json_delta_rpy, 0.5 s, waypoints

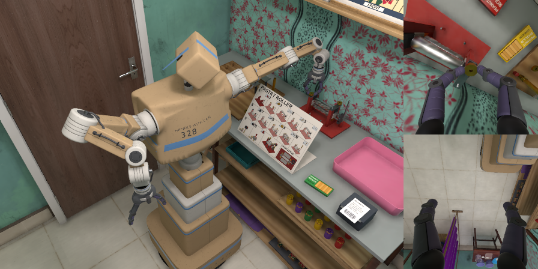R 274 -383 229, 0 0 -100, 0 100 0, 126, tips 0 -74 146, 0 74 147. L 109 787 163, -1 0 -100, -83 -56 1, 21, tips 0 20 146, 0 -19 146. Base. Camera 996 -640 1345, -58 42 -69, 60 80 -2

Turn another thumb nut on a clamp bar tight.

{"right": {"position": {"x": 0.1, "y": 0.0, "z": 0.0}, "rotation": {"roll": 0.1, "pitch": -0.1, "yaw": 0.0}}, "left": {"position": {"x": -0.1, "y": -0.2, "z": -0.4}, "rotation": {"roll": 0.1, "pitch": -0.2, "yaw": 54.9}, "grip": 0.23, "thumb": {"thumb_x": 0.0, "thumb_y": 3.5, "thumb_z": -0.2}, "index": {"index_x": 0.0, "index_y": -3.4, "index_z": -0.2}}, "base": {"forward": 0.6, "left": 0.3, "turn_left": 0.0}}
